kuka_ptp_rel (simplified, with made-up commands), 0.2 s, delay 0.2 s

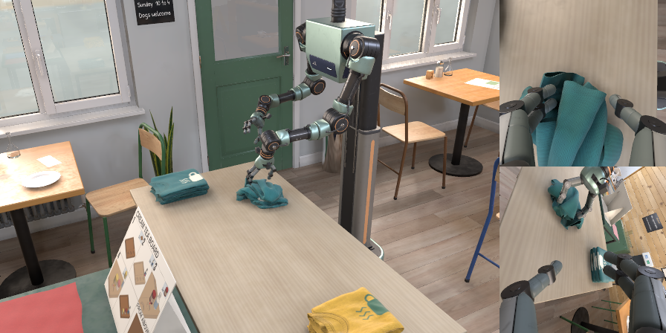R joints -23 16 108 73 -46 -47, 431 -149 171, 60 67 -44, 57 2 82, 61, tips 0 -39 146, 12 39 146, -12 38 147. L joints 13 -6 76 17 -84 2, 501 108 68, 6 -38 -92, -100 -5 -5, 79, tips 0 49 146, 12 -47 147, -12 -47 147. Torso joints 858. Base. Camera 1234 1840 1035, -33 -84 -43, -92 38 -4

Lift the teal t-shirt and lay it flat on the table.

R: GRIP(60.7)
L: PTP_REL {A1 0.09, A2 0.03, A3 -1.20, A4 0.08, A5 1.06, A6 -0.33}
L: GRIP(79.3)
